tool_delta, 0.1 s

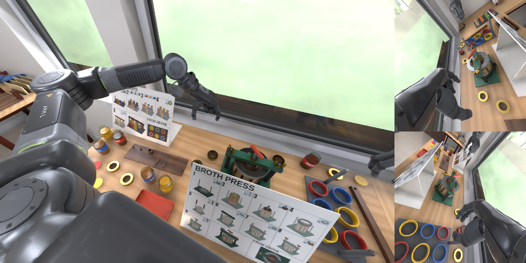R 552 395 177, 0 100 0, -77 0 64, 31, tips 15 23 124, 23 69 125, 7 70 125, -10 40 66, -21 39 59. L 34 383 416, 0 100 0, -100 0 4, 51, tips 15 -1 124, 15 -92 126, 7 -44 75, -10 -40 66, -22 -39 59. Base. Head 27 48. Camera 687, 0 75 67, 100 0 0

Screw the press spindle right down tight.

done
